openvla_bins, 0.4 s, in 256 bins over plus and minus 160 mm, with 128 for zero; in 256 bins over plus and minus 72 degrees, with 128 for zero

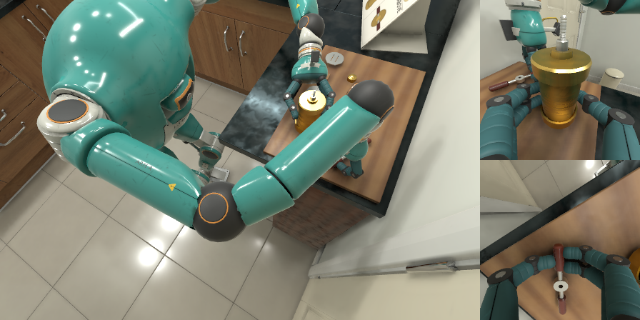R 238 8 611, 12 44 89, -53 -73 43, 8, tips 0 -14 129, 12 11 130, -12 11 130. L 175 -118 628, -5 99 -11, -99 -4 15, 48, tips 0 32 145, 12 -33 146, -12 -33 146. Base. Camera 1407, -11 -44 -89

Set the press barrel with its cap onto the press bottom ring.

128 129 129 128 128 128 0 128 128 128 128 128 128 128 128 128 128 129 130 128 128 128 67 128 128 128 128 128 128 128 128 128 128 128 128
